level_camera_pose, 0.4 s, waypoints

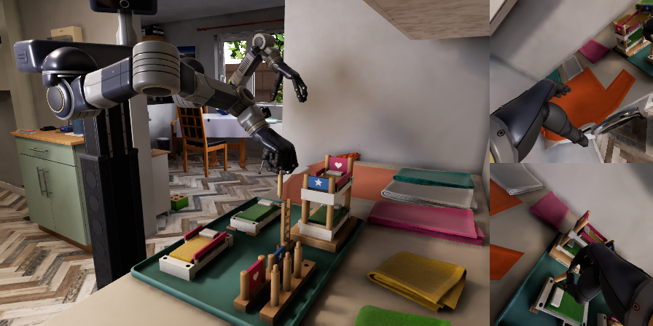R 99 255 853, 5 100 -4, 84 -6 -54, 0, tips 18 35 106, 20 53 108, 7 45 64, -10 42 58, -22 41 52. L 159 64 1235, 0 100 0, -84 0 54, 96, tips 15 12 123, 21 -106 124, 4 -106 125, -13 -107 122, -28 -104 102. Base. Camera 374, 0 25 97, 100 1 0
R525564463505600496584494446000t500500500i500500500m500500500r500500500l500500500 L540516559500600500416500554096t500500500i500500500m500500500r500500500l500500500 B500500500

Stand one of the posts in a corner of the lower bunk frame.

R525568463507600495584492446000t501503498i500496497m500500501r501499501l501500500 L539516559500600500416500554096 B500499499
